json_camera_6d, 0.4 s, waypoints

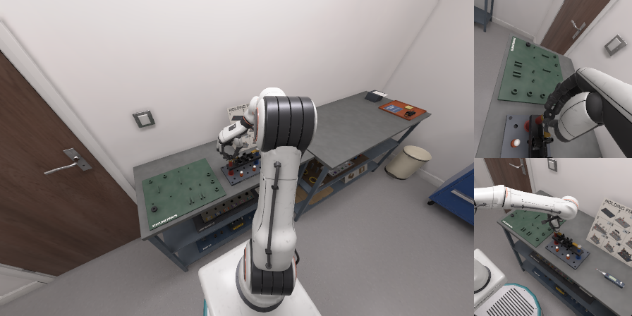R -35 -13 841, 0 72 70, -100 2 -3, 18, tips 22 45 176, 34 85 178, 9 85 177, -14 58 91, -30 56 82. Base. Head -28 45. Camera 745, 0 -71 -70
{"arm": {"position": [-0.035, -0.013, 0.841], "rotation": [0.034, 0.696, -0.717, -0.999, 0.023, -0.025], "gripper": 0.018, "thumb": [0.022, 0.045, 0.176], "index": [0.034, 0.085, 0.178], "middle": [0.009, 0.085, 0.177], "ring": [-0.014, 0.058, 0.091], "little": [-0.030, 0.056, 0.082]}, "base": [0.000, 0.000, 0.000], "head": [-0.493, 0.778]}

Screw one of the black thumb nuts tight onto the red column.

{"arm": {"position": [-0.036, -0.012, 0.840], "rotation": [-0.597, 0.556, -0.578, -0.802, -0.420, 0.425], "gripper": 0.003, "thumb": [0.024, 0.073, 0.166], "index": [0.031, 0.070, 0.173], "middle": [0.008, 0.074, 0.172], "ring": [-0.014, 0.058, 0.085], "little": [-0.030, 0.058, 0.077]}, "base": [0.000, 0.000, 0.000], "head": [-0.492, 0.778]}
